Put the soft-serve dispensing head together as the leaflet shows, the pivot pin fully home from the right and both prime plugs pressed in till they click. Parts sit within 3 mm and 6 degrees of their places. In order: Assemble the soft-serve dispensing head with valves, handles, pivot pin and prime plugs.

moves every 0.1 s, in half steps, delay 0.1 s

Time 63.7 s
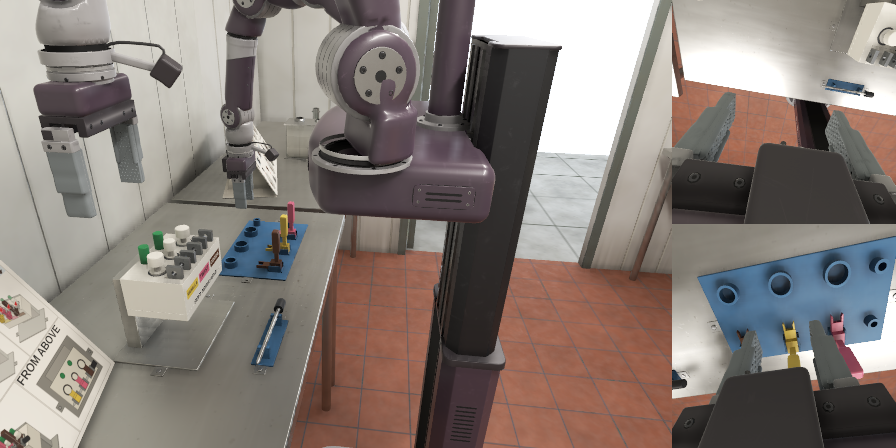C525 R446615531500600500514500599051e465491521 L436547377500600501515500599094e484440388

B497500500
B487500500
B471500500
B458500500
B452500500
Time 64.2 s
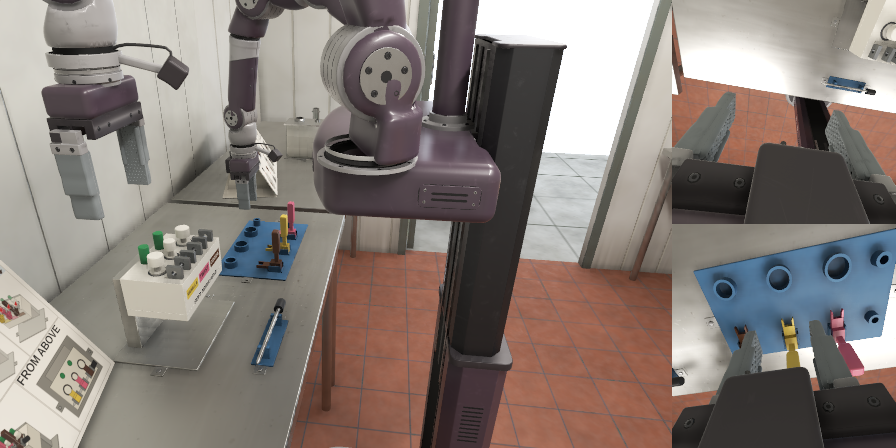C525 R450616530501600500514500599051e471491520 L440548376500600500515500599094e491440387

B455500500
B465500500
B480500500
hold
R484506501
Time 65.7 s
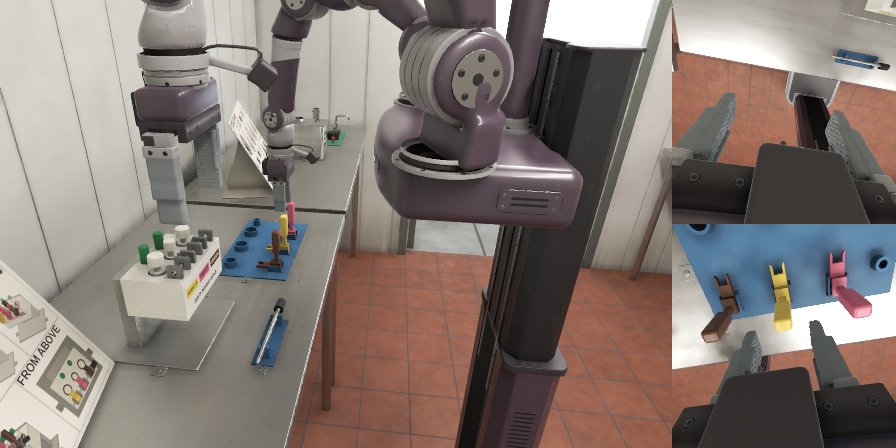C525 R472616527500600500514500599051e491492517 L462547373500600500515500599094e510440384

R499550498
R497560499
R499564498
R502560499
R504548499
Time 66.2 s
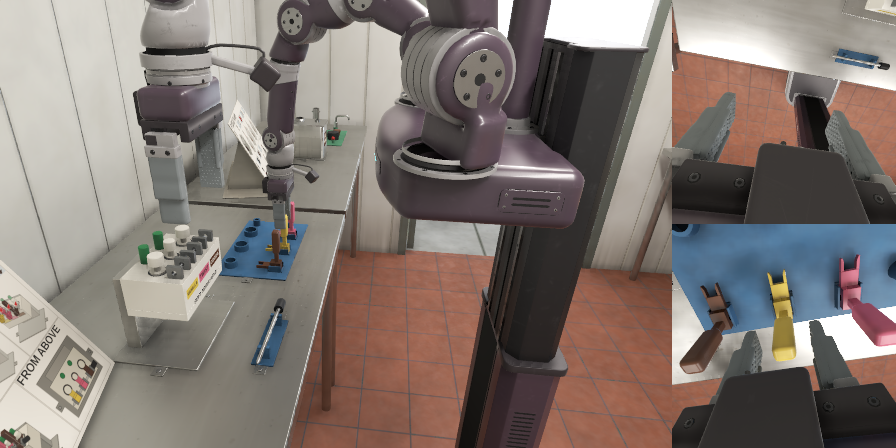C525 R471630527500600500514500599051e488506518 L462547373500600501515500599094e510440384

R504534499
R503518498
R502504499
hold
R500498500500500500460
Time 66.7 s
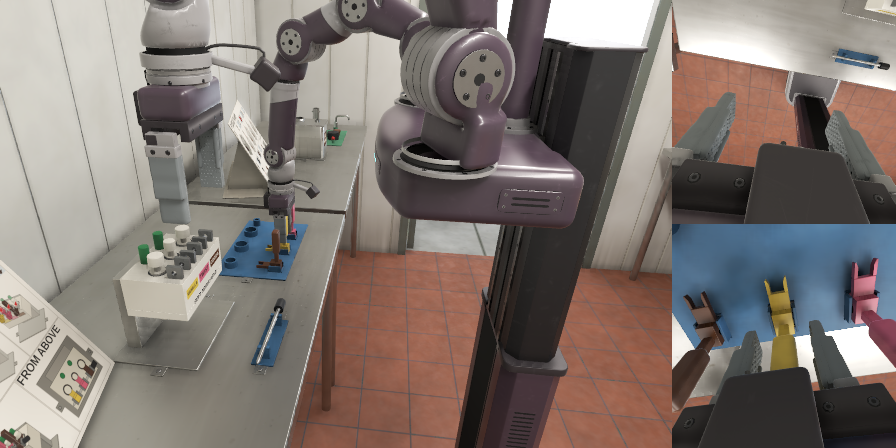C525 R472638527500600500514500599051e487514518 L462547373500600500514500599094e510440384

R502498499500500500460
R502498499500500500460
R502498499500500500474
hold
hold
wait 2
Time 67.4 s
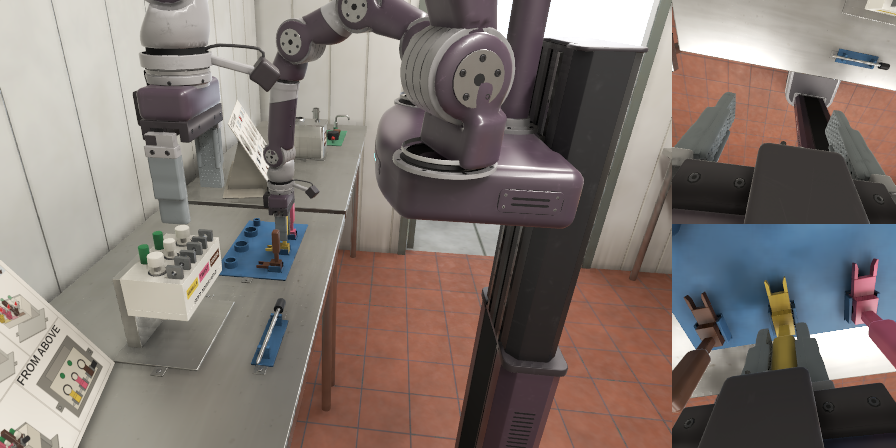C525 R471638527500600500514500599025e487514518 L462547373500600500515500599094e510440384

R503474501
R503446501
R502420499
R502400496
R501382490
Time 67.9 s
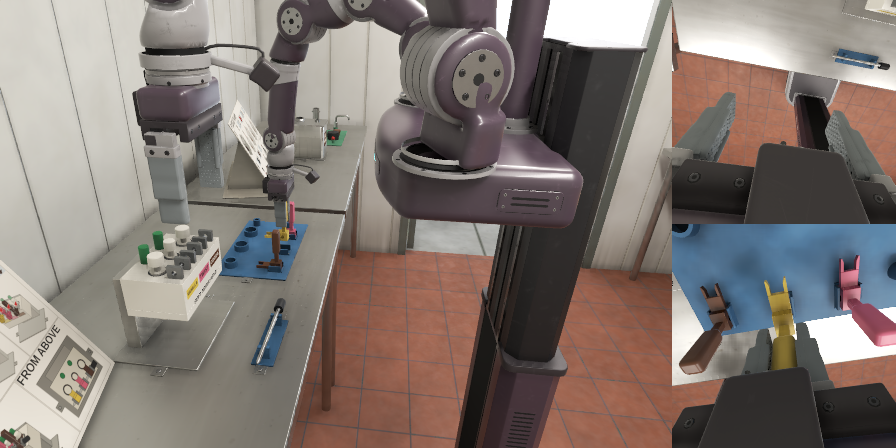C525 R471625527500600500514500599025e488504518 L462547373500600500515500599094e510440384

R501378476
R495400438499504498500
R490430404499506498500
R487460382499506498500
R485480371499508498500
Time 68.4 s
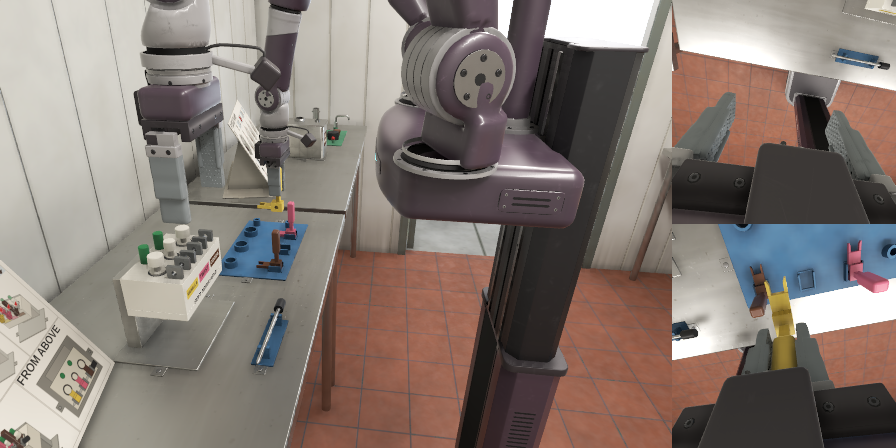C525 R469600511500600501517499599025e492478506 L462547373500600500514500599094e510440384

R485488368497508499500
R487488367498508501500
R488488369498508501500
R486488370497508499500
R485490368497508499500
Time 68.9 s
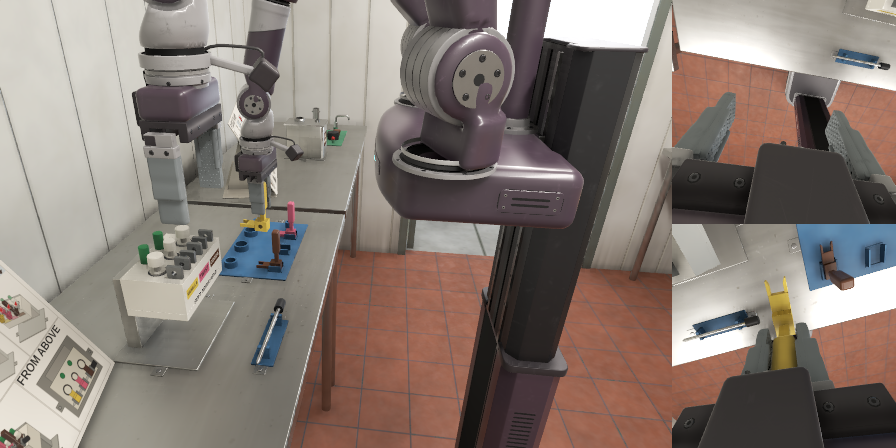C525 R464597476500600501524499597025e490475480 L462547373500600500515500599094e510440384

R485490368497508499500
R484488370498508501500
R485488371498508501500
R481490381497508499500
R475492397496506501500
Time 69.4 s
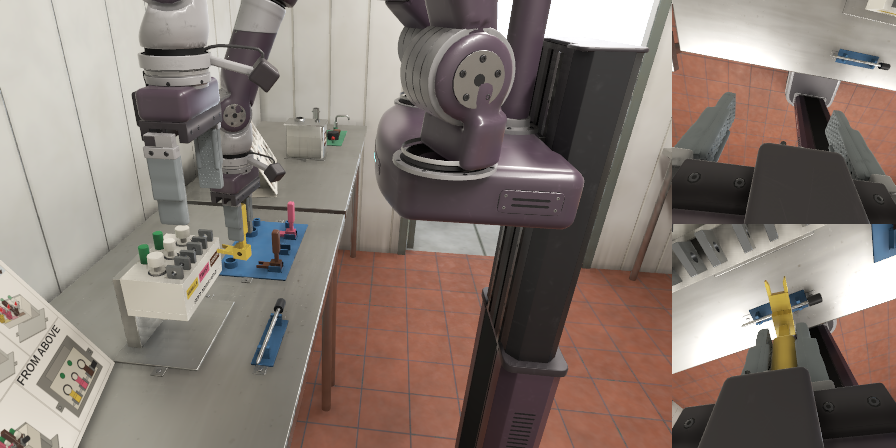C525 R459594440500600502532499595025e492477457 L462547373500600500515500599094e510440384

R472496428
R474498457
R485498481
hold
hold
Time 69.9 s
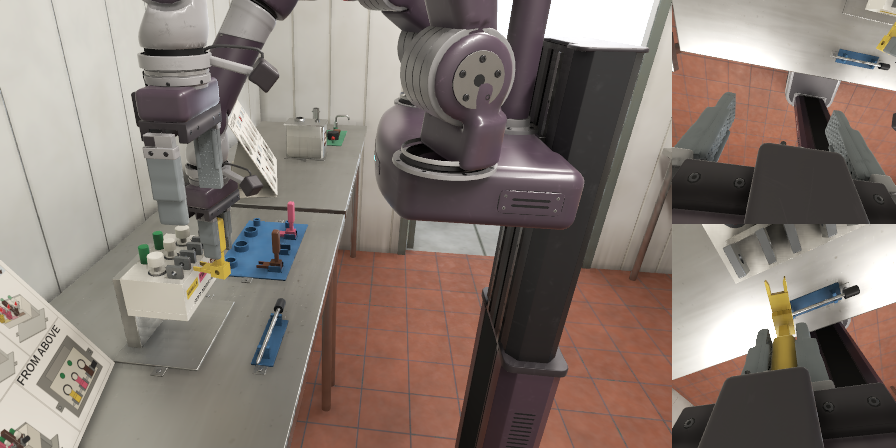C525 R453594426500600500534500594025e492483449 L462547373500600501515499599094e510440384

hold
hold
R501498502
R497498499
R489498495
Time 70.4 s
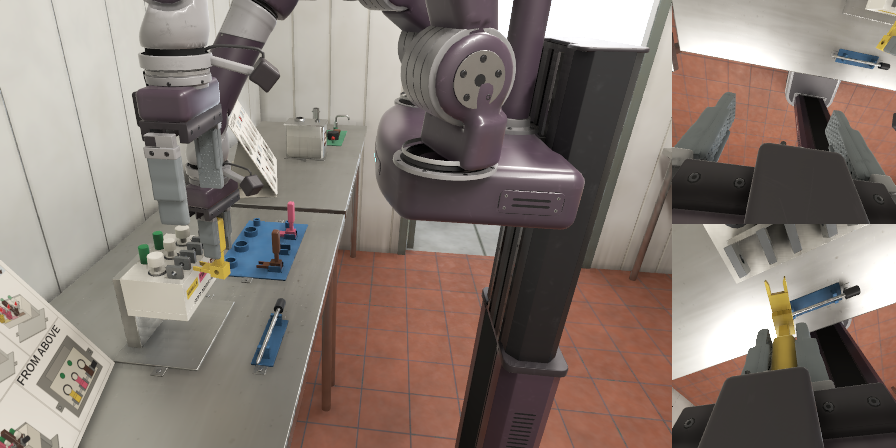C525 R453594426500600500534500594025e492483449 L462547373500600501514499599094e510440384

R485496491
R487498492
R492498491
R495498492
R493498497501496502500
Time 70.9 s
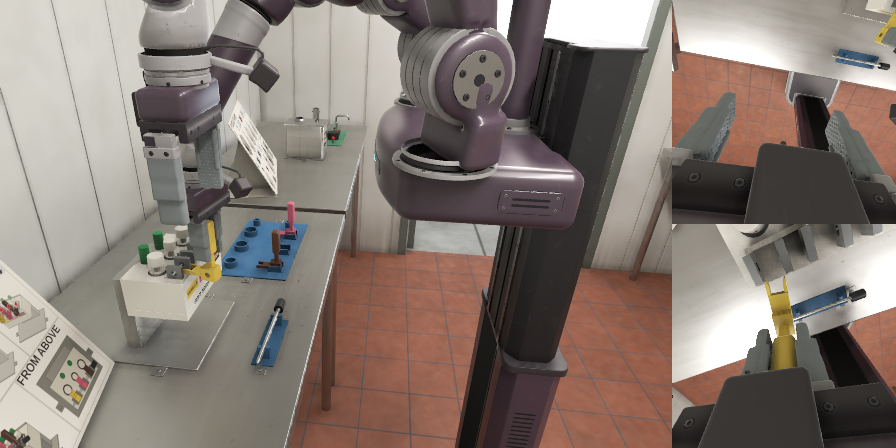C525 R450594423500600500534500594025e490485448 L462547373500600501515499599094e510440384

R490498507499486503500
R483498514498478504500
R472498519499474503500
R461500521501478504500
R452500517499486506500
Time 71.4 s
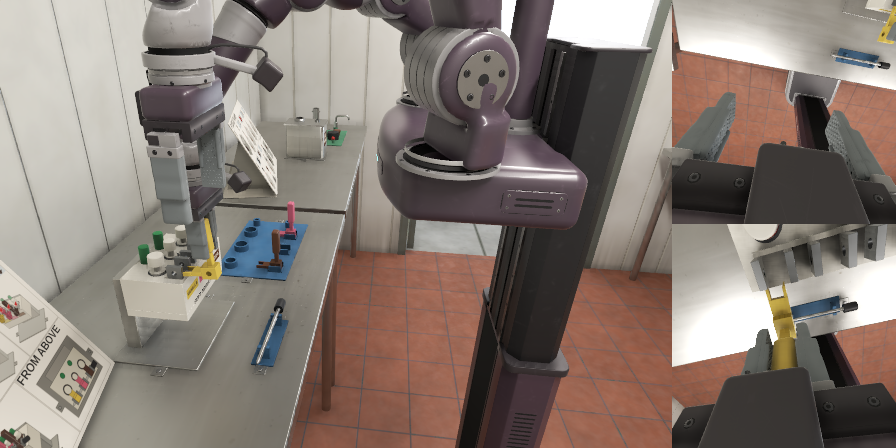C525 R447593426502600500518500598026e489487449 L463547373499600501515499599094e510440384

R451502513
R453508512
R459514510
R468514509
R477514508
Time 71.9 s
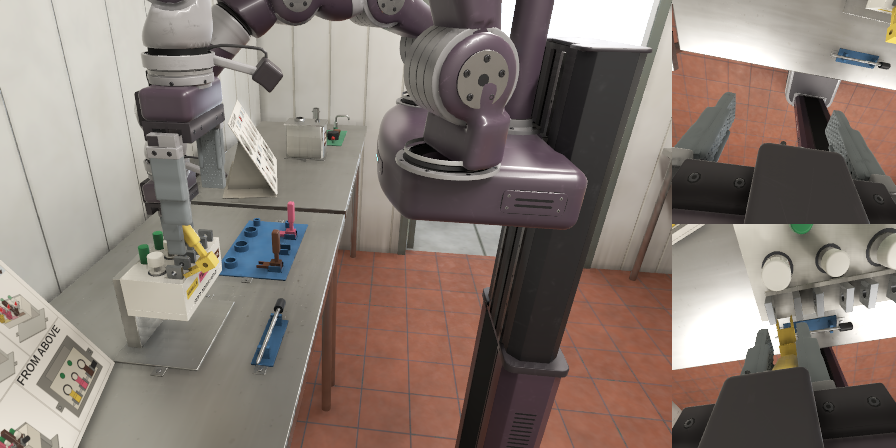C525 R436593428502600499513500599026e484492452 L463547372499600501514499599094e510440384

hold
hold
R501510504502500503500
hold
hold
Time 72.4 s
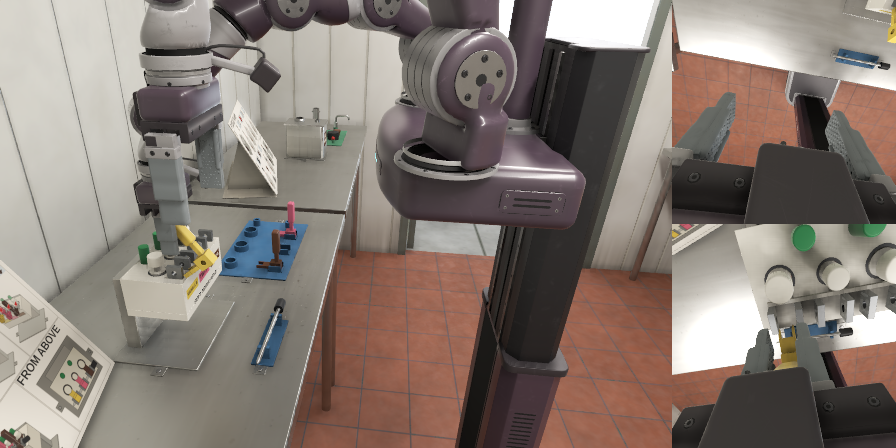C525 R434593428501600500514500599026e483494452 L462547373500600501515499599094e510440384

R512500504
R521492503501502504500
R523490502502504511500
R517492501504504517500
R516496502506506520500
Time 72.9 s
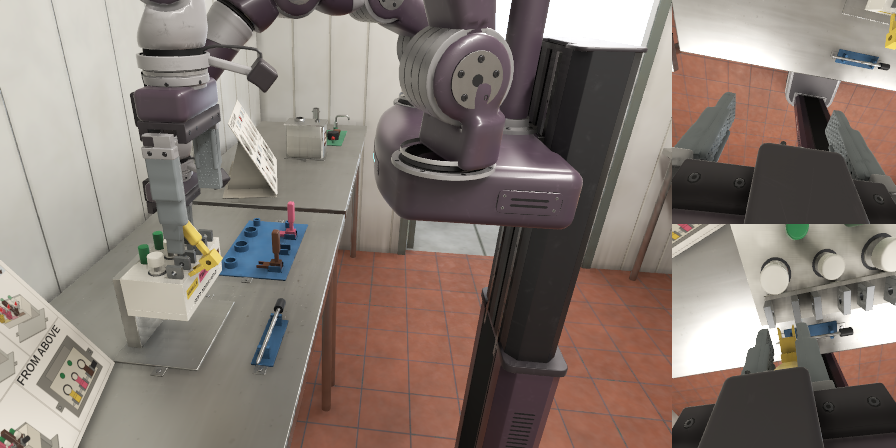C525 R437592428495600501515500599026e486489451 L462547373500600501515499599094e510440384

R514496503507508522500
R512498504507508522500
R512498504507506522500
R511498502506506524500
R513496501506508524500
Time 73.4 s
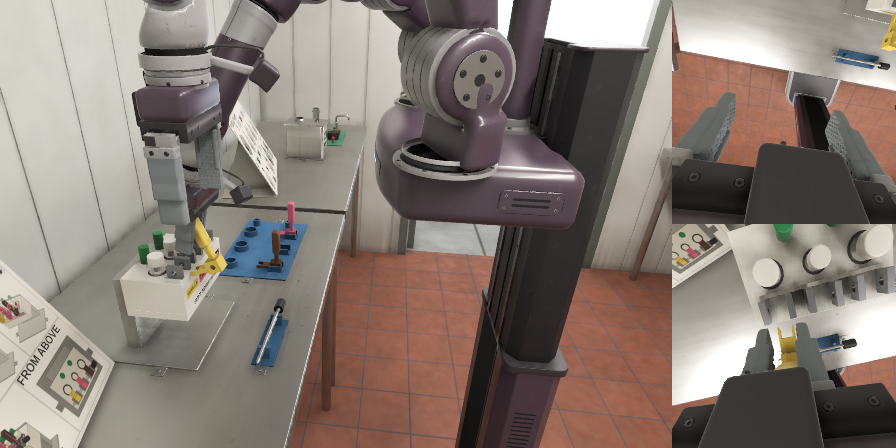C525 R440592428475596508522498598026e492484448 L462547373500600501514499599094e510440384

R514496503505508523500
R514496503505508523500
R514496503506508524500
R514496503506508524500
R512496504505508523500
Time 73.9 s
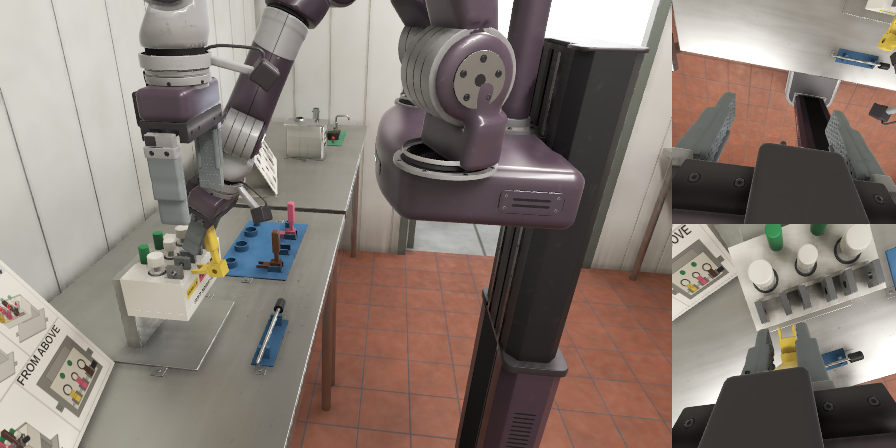C525 R443592428455588516530498596026e501485445 L462547373500600501515499599094e510440384

R512496504505506523500
R511496502505506518500
R508496502503504512500
R506498501502502506500
hold
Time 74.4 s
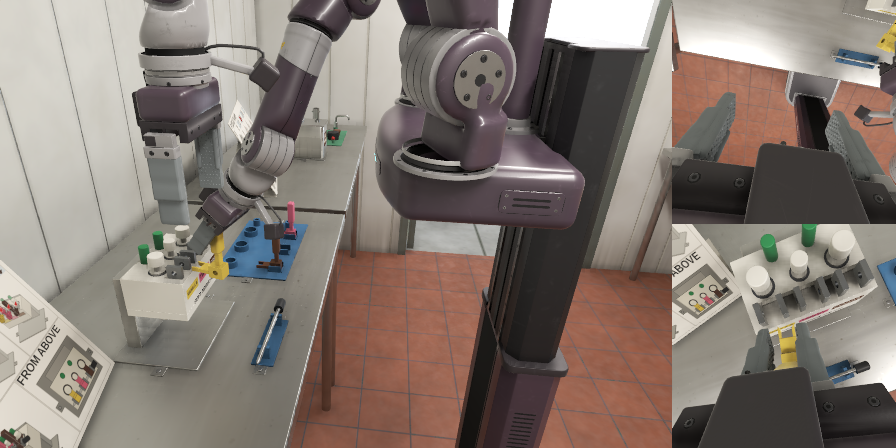C525 R445591428443579522534499594026e508489443 L462547373500600501515499599094e510440384

hold
hold
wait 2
R505498504
hold
hold
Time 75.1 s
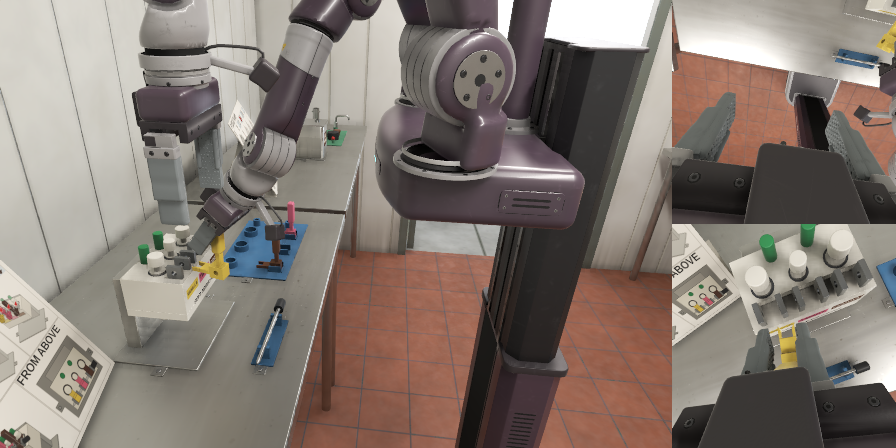C525 R446591429443579522535499594026e509489443 L462547373500600501515499599094e510440384

hold
R493496497500510500500
R487494494497520499500
R486496493499516498500
R487498494500508500500
R492498496498500501500
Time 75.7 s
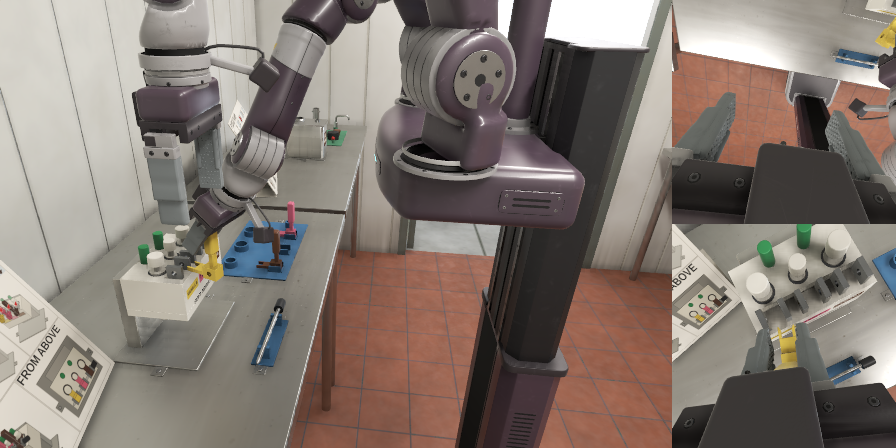C525 R443591427446580527544499590026e506491441 L462547373500600501515499599094e510440384

R498498497498496501500
R501498497500492500500
R501498497500486500500
R498498501500478500500
R493498504498472501500
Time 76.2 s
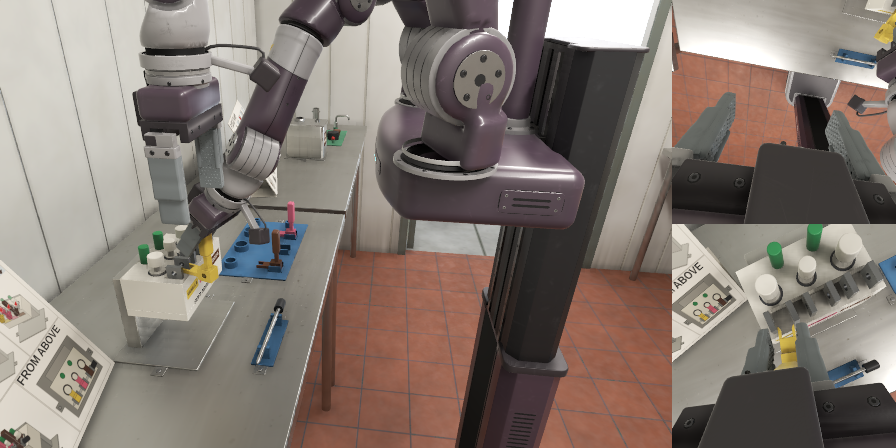C525 R441591426444579524539499592026e506491441 L462547373500600501515500599094e510440384

R489498505497472499500
R489496505499476498500
R487496506500482500500
R486498507501488502500
hold
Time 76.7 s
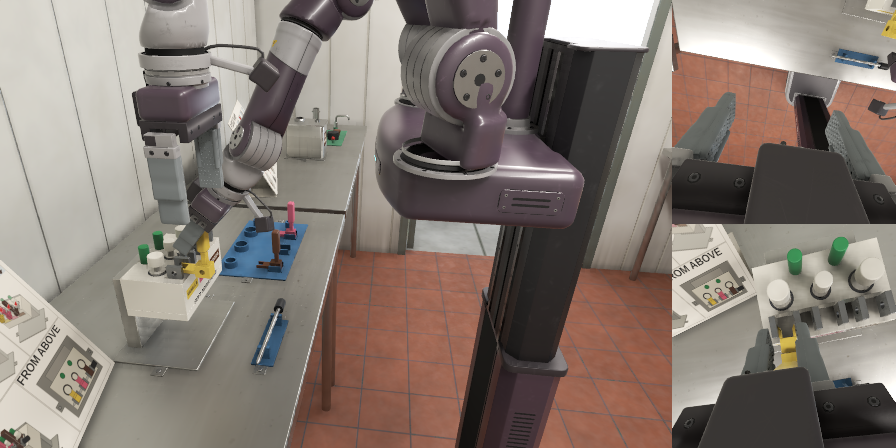C525 R438591428441580510517500599026e506490447 L462547373500600501515499599094e510440384

R501498504500498500500
hold
hold
R493500504
R482500505497498499500
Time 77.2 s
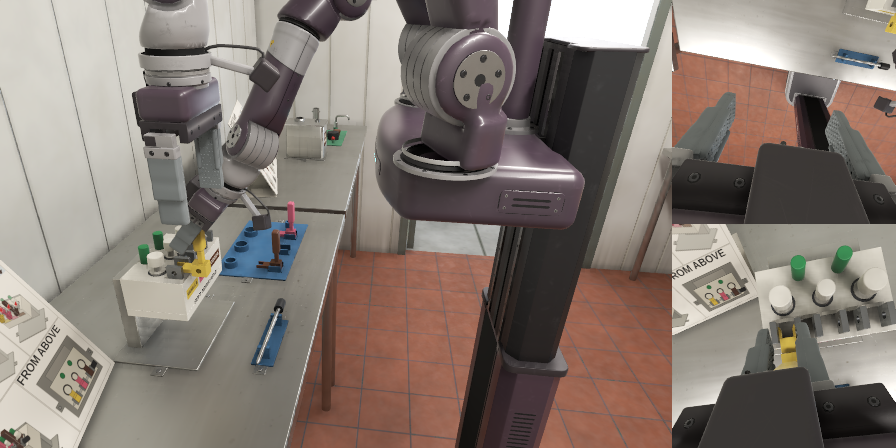C525 R437591428440580509514500599026e505490448 L462547373500600501514499599094e510440384

R477500505
R474498505
R473498506
R474498505
R480500506
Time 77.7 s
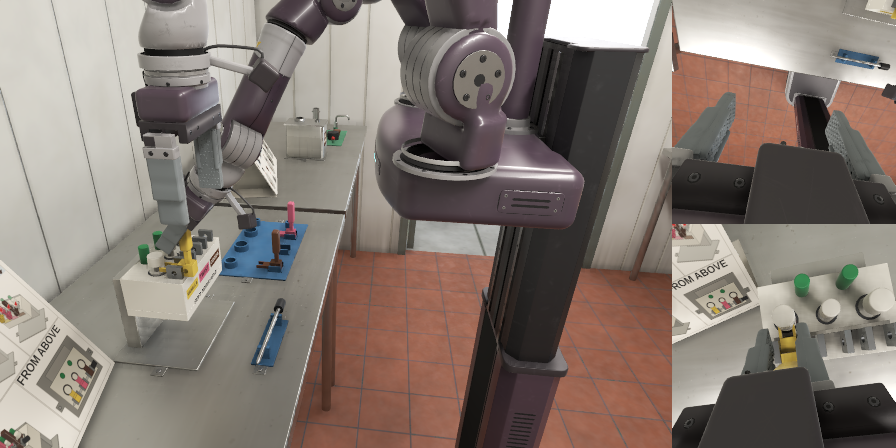C525 R430591429440580508513500599026e501492449 L462547373500600501514499599094e510440384

R486500504
R492500503
hold
hold
hold
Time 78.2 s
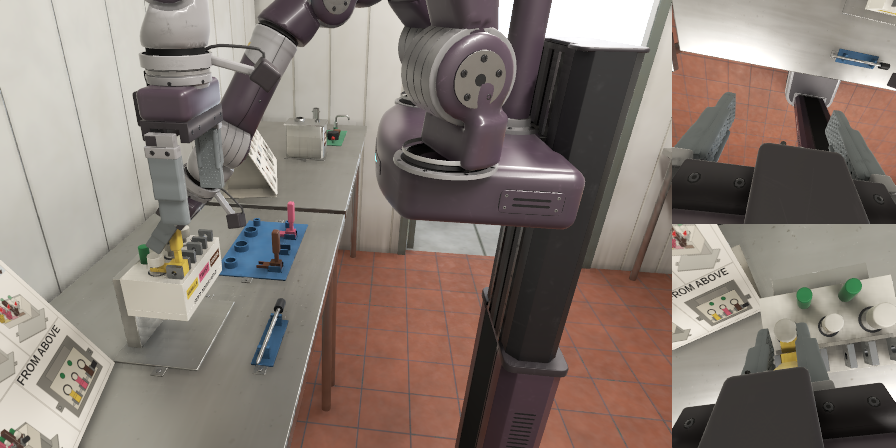C525 R426592430441580507513501599026e498493450 L462547373500600501515499599094e510440384

R501498502500500500500
hold
hold
hold
R504498502500500500500
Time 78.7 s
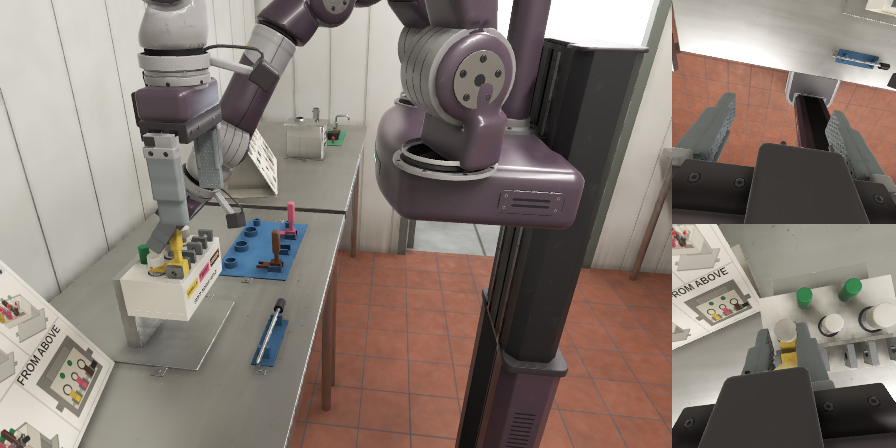C525 R426592430441580507513501599026e498492450 L462547373500600501515499599094e510440384

hold
hold
hold
R503498501500500500517
hold
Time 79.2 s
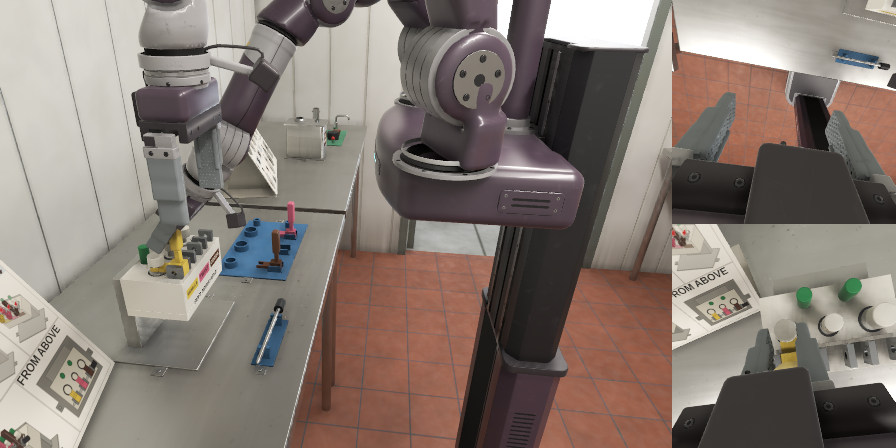C525 R426592430441581507513501599026e498492450 L462547373500600501515499599094e510440384

R502498503
R502498503
hold
R516494499499500503500
R537488497
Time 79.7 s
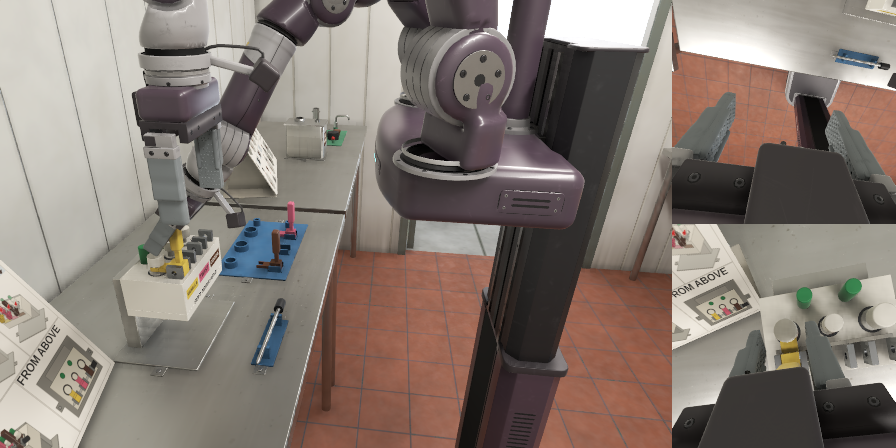C525 R426592430441581508513501599043e498492450 L462547373500600501515499599094e510440384

R558482498501500502500
R574476497502500499508
R573480519499500491500
R558492555497502481500
R543504587497502471500
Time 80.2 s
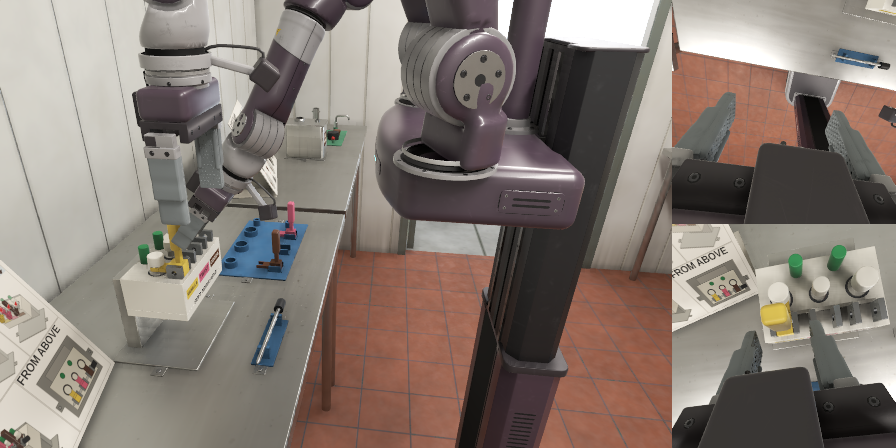C525 R441587430442581507513501599051e508485451 L462547372500600501515499599094e510440384

R532508603496500464500
R529508606496500464500
R528508601496502464500
R526506591498502468500
R522504569499500477500
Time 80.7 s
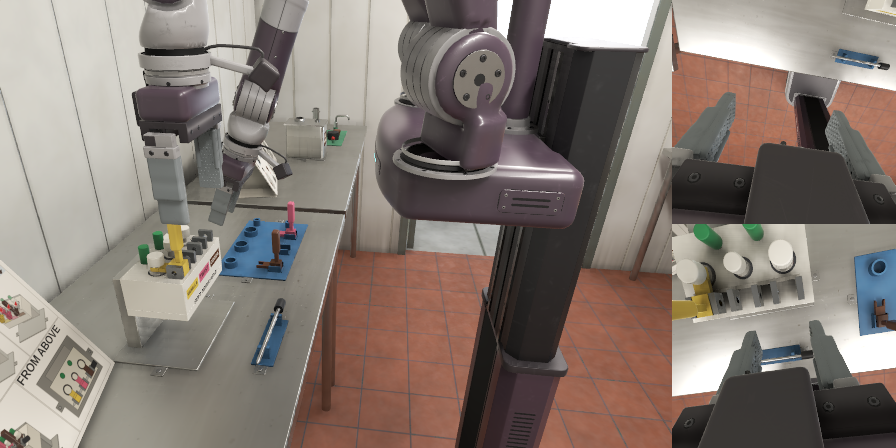C525 R450589455468595504513501599051e498472464 L462547373500600501515499599094e510440384

R517504556498500482500
R517504551498500482500
R519506554501500483500
R523510576498500479500
R529516603496500476500
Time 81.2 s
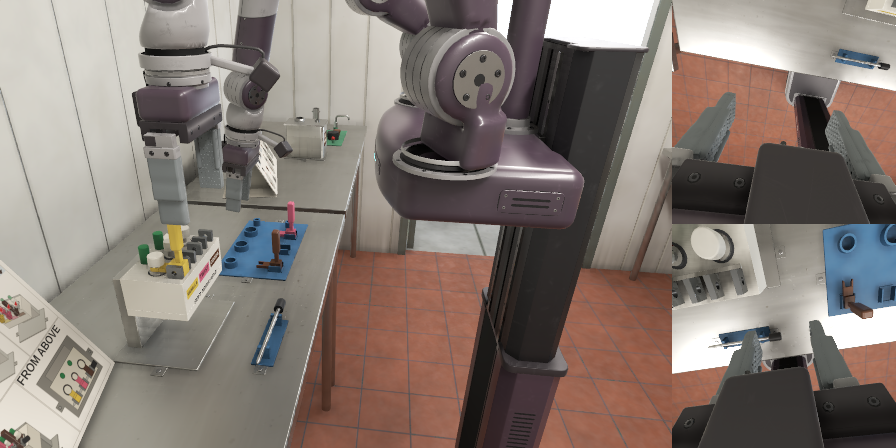C525 R454590471486599502513500599051e486468474 L462547373500600501515499599094e510440384

R531526616495500482500
R532536618498500489500
R532542618
R532544615
R531546613
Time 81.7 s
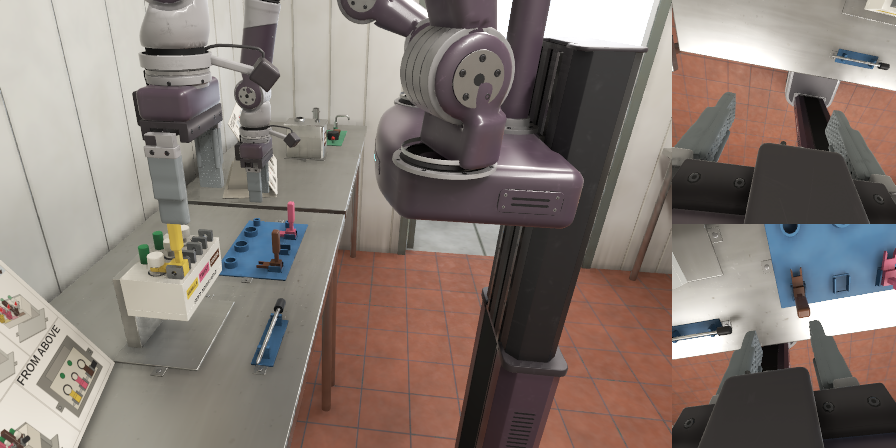C525 R462598501500600499513501599051e483474498 L462547373500600501515499599094e510440384

R530546614
R531546616
R531546613
R529542606
R525536593
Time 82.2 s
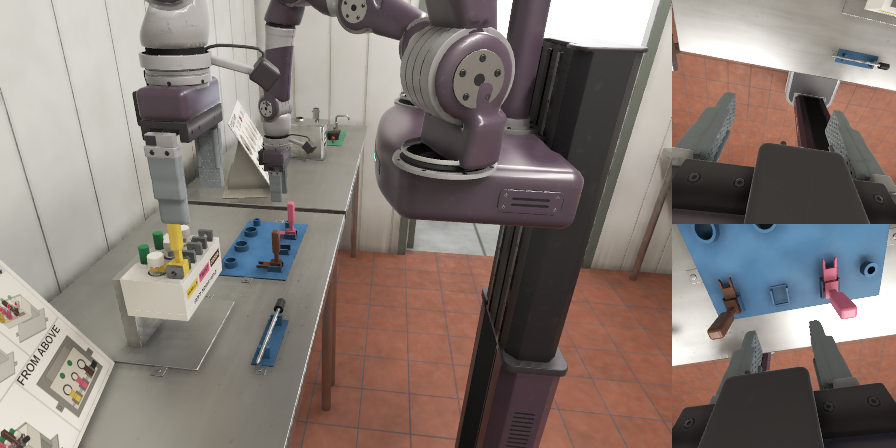C525 R470611532500600499513501599051e487487523 L462547373500600501515499599094e510440384

R520526571
R515518548
R508508526
hold
R502498499
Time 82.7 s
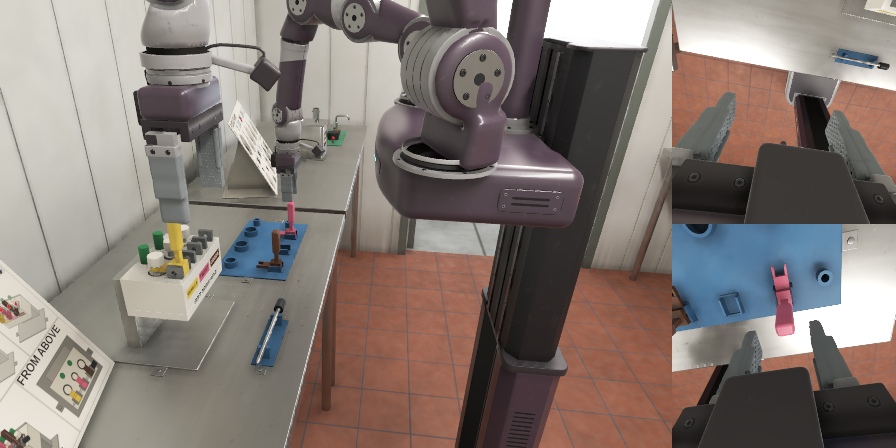C525 R475618549500600500513500599051e492495535 L462547373500600500514500599094e510440384

R501498497500500500500
R502498499
hold
hold
hold
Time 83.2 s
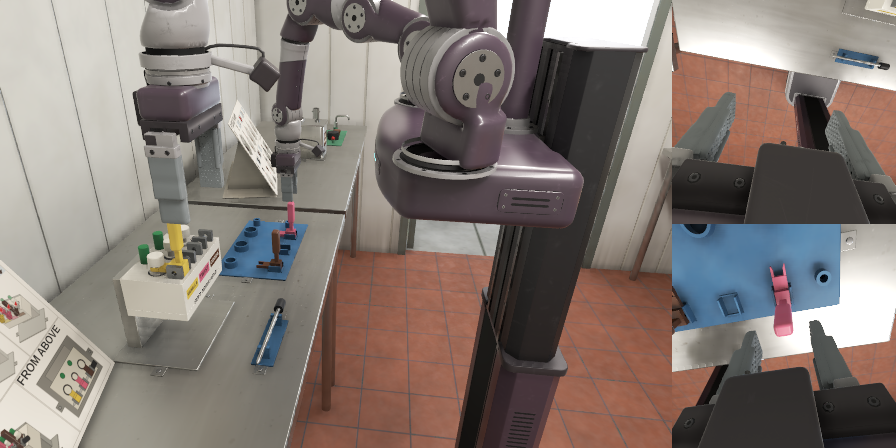C525 R475618549500600500513500599051e492495535 L462547373500600500515500599094e510440384

R501498497
R499498496
R499498496
hold
hold
R504514499
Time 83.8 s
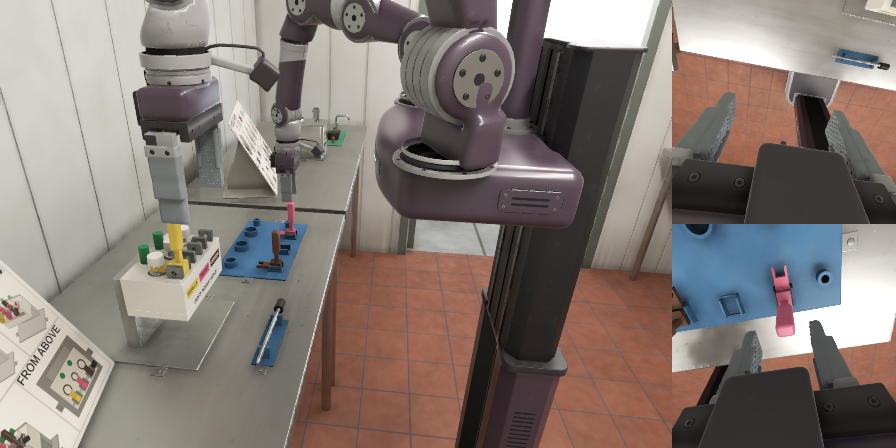C525 R475618549500600500513500599051e492495534 L462547373500600500515500599094e510440384

R506532501
R503546501
R502552499
R502554499
R502552499
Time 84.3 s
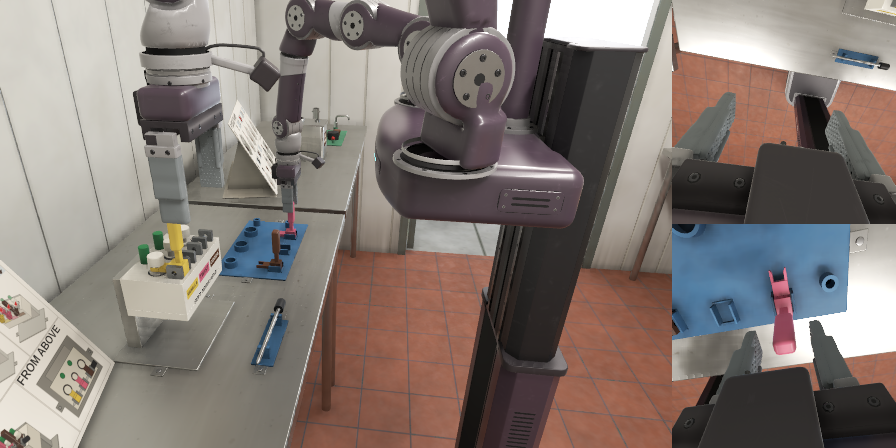C525 R475628549500600500513500599051e491504536 L462547373500600500515500599094e510440384

R503542498
R503528498
R502512499
hold
hold
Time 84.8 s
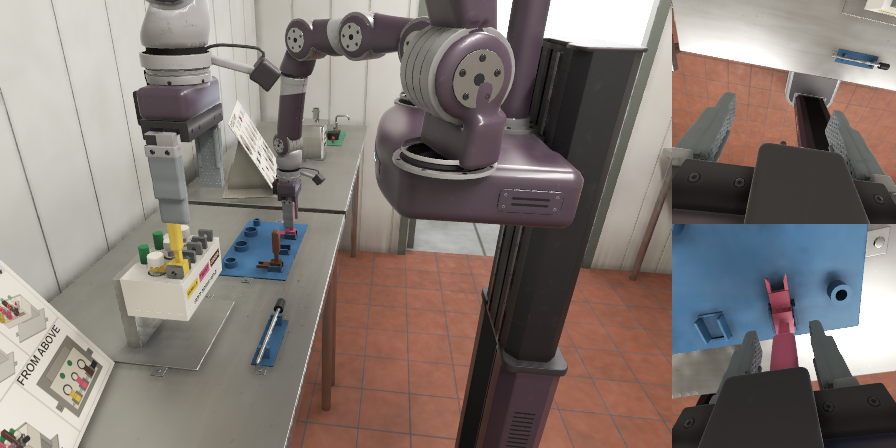C525 R475638549500600500513500599051e491514536 L462547373500600500515500599094e510440384

R502498499500500500460
R502498499500500500460
R502498499501500502460
R502498499501500502490
R502498499500500500490
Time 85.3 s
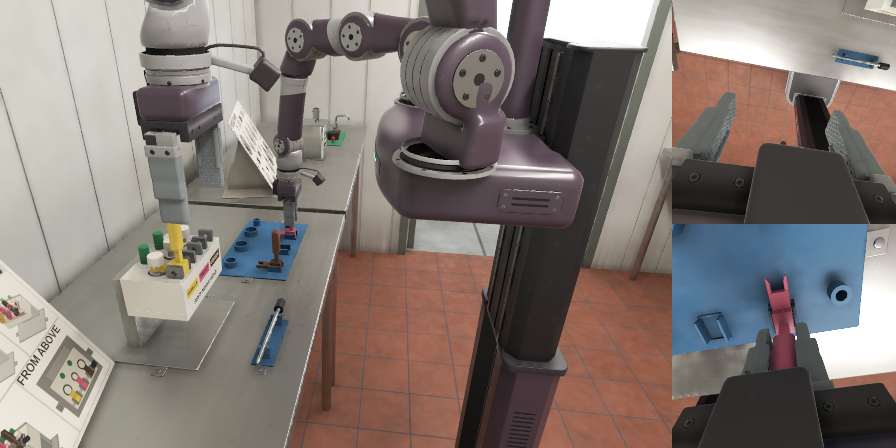C525 R475638549500600500513500599025e491514536 L462547373500600500515500599094e510440384

R502498499500500500490
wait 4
R502474499
R502448499
R502422499
R501402497
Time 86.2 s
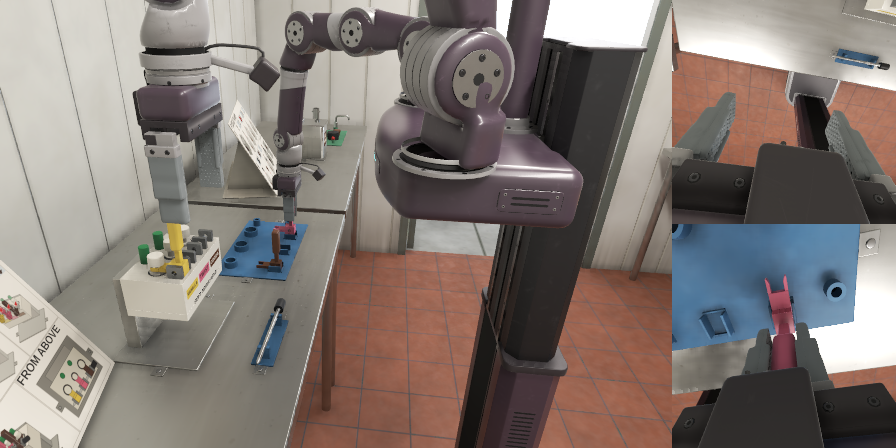C525 R475633549499600500513500599025e491509536 L462547373500600500515500599094e510440384

R502386492
R500382478499502498500
R494398444499506498500
R488424410499508498500
R486454387499508498500
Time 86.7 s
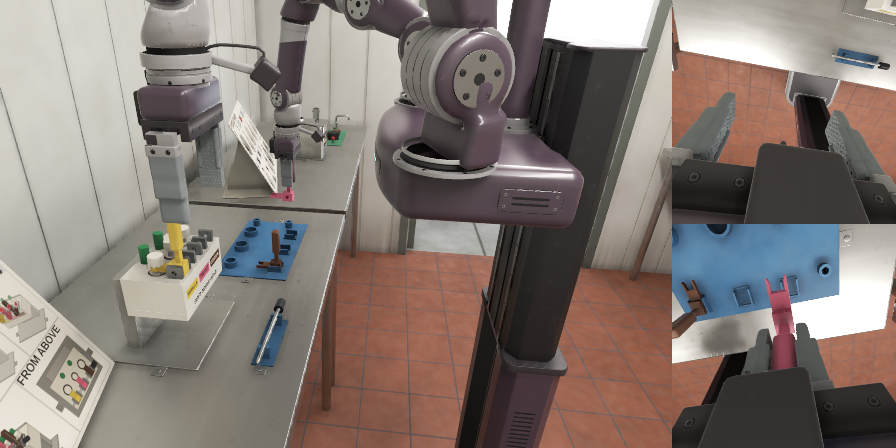C525 R474605543499600501516499599025e493482529 L462547373500600500514500599094e510440384

R485478376499510498500
R485488371497512499500
R486490370497512499500
R485490371498510501500
R486490373498510501500
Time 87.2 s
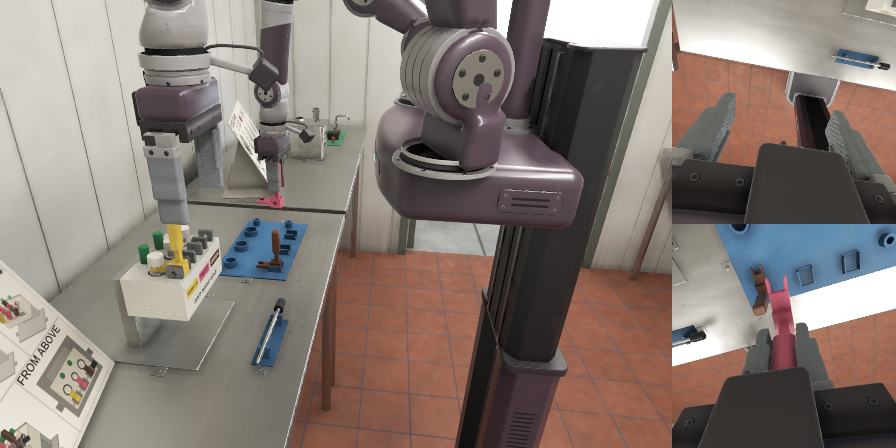C525 R469598511500600501525499597025e486473505 L462547373500600500514500599094e510440384

R488490372497510499500
R485490371497510499500
R484490370498512501500
R485490371498512501500
R485490371497510499500
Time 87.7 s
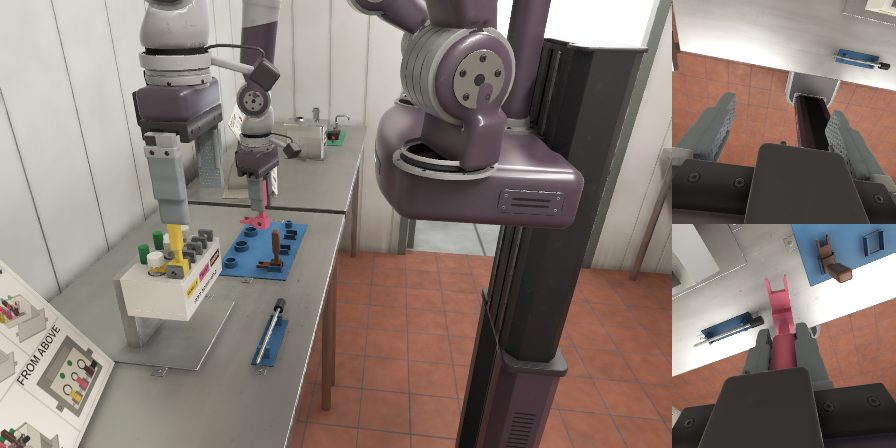C525 R464595476500600501535499594025e484471477 L462547373500600500515500599094e510440384

R484490374497510499500
R480490386498508501500
R474492402498506501500
R473496429497504499500
R473498458
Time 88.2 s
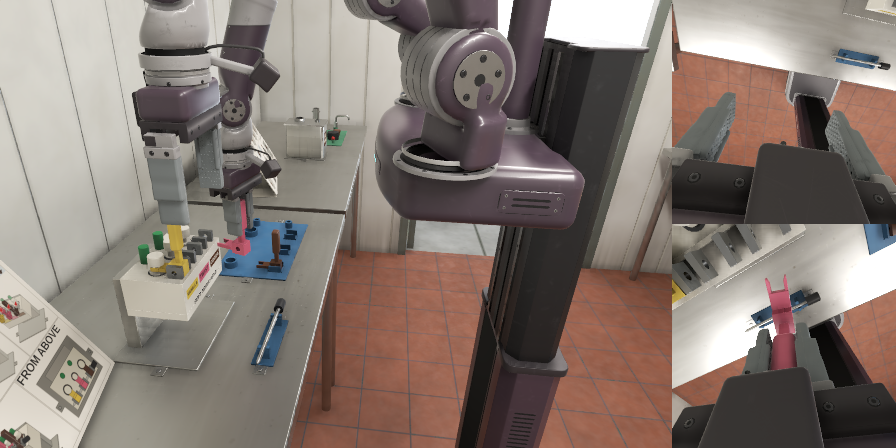C525 R459593444500600501542499591025e488474456 L462547373500600501515500599094e510440384

R483498482
hold
hold
hold
hold
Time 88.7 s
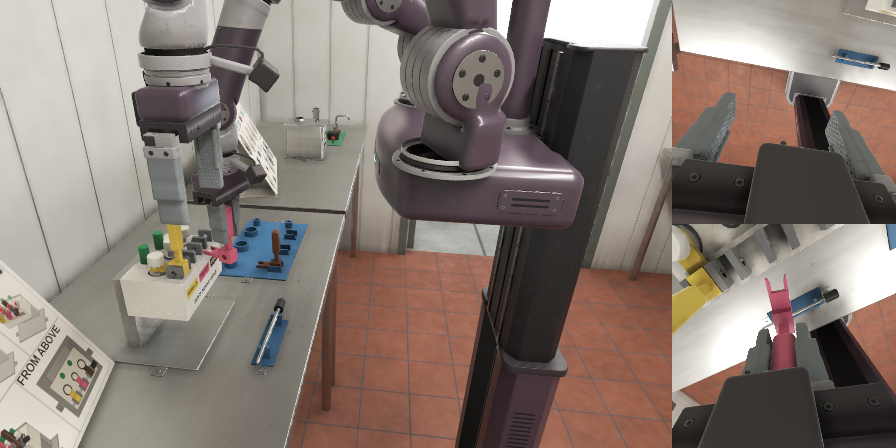C525 R455593438500600500543500590025e487476454 L462547373500600501515500599094e510440384

hold
hold
R502500503
hold
R502498503
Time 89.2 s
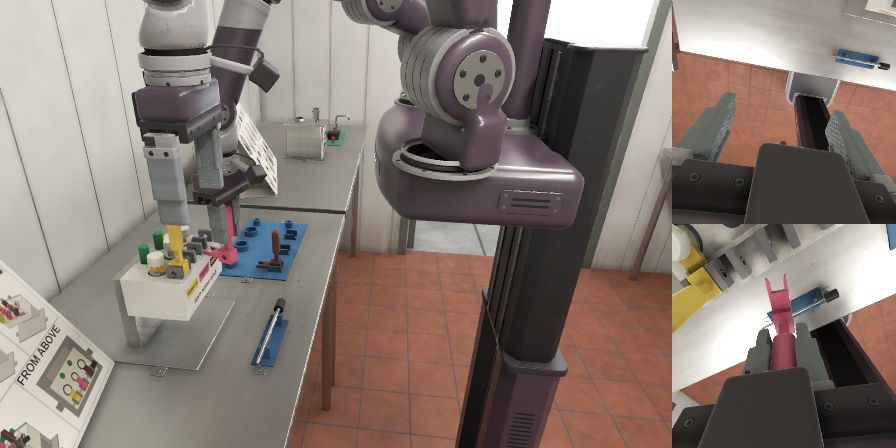C525 R455593438500600500543500590025e487476454 L462547373500600501514499599094e510440384

hold
hold
R494498502
R486498500
R483498497
R487498494
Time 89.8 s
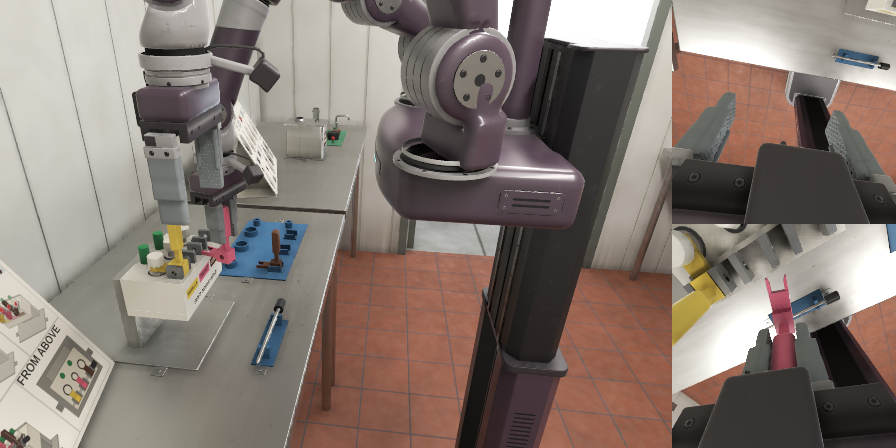C525 R453593438500600500543500590025e487477454 L462547373500600501515499599094e510440384

R494498494501496502500
R499498496501492502500
R499498503500482500500
R496498512500470500500
R485498517498466501500
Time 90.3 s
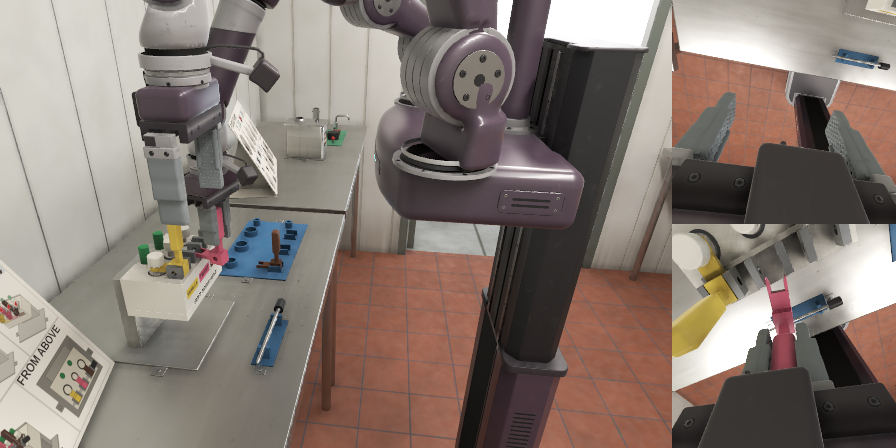C525 R451593437500600501537499593025e486478454 L462547373500600501515499599094e510440384

R476498518498468501500
R468500516500478500500
R461500514500488500500
R461500509
R465500509
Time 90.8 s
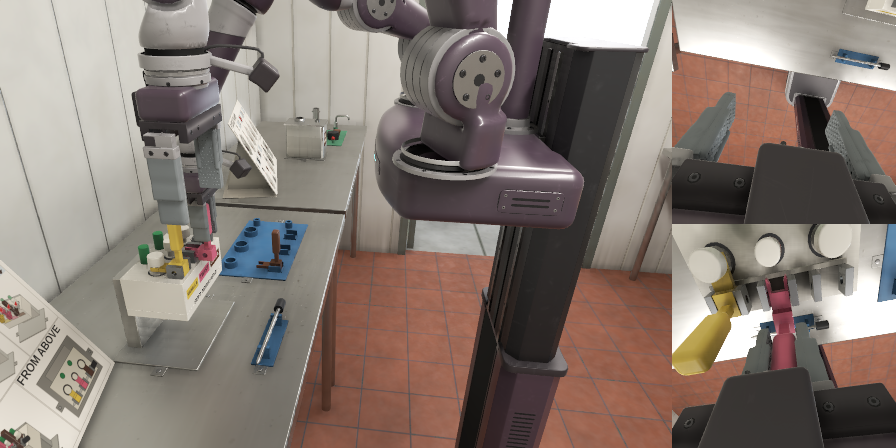C525 R443594441500600500514500599025e483482457 L462547373500600501515499599094e510440384

R474500508
R482500505
R492500503
hold
hold
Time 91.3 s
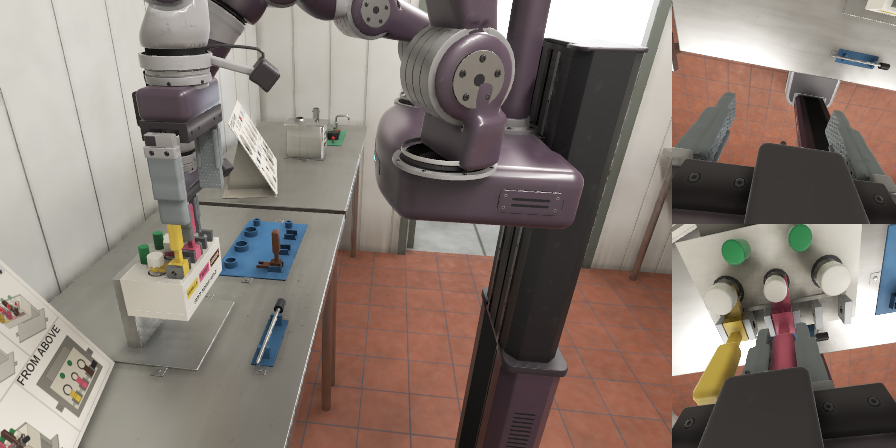C525 R436594443501600500513500599025e481486459 L462547373500600501515499599094e510440384

R499498503499500503518
hold
R501500502500500500500
hold
R516496499
